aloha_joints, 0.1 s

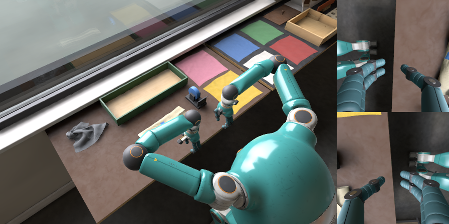R joints 113 64 -75 130 -84 86 91, 382 -112 91, -1 0 -100, -100 0 1, 33, tips 0 -26 145, 12 25 147, -12 25 147. L joints 118 65 -82 130 -83 80 90, 379 112 89, -1 -1 -100, 100 0 -1, 33, tips 0 26 146, 12 -25 147, -12 -25 147. Torso joints 367. Base. Camera -13 530 1119, 49 -36 -80, -61 -79 -2
[2.063, 1.133, -1.431, 2.271, -1.447, 1.402, 1.578, 0.26, 0.000, 0.026, 0.146, 0.012, -0.025, 0.147, -0.012, -0.025, 0.147, 1.965, 1.119, -1.304, 2.269, -1.475, 1.493, 1.593, 0.26, 0.000, -0.026, 0.145, 0.012, 0.025, 0.147, -0.012, 0.025, 0.147, 0.367, 0.000, 0.000, 0.000]

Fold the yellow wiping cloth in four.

[2.064, 1.132, -1.431, 2.271, -1.447, 1.402, 1.579, 0.27, 0.000, 0.026, 0.146, 0.012, -0.025, 0.147, -0.012, -0.025, 0.147, 1.965, 1.119, -1.304, 2.269, -1.475, 1.493, 1.592, 0.26, 0.000, -0.026, 0.145, 0.012, 0.025, 0.147, -0.012, 0.025, 0.147, 0.367, 0.002, -0.030, 0.001]
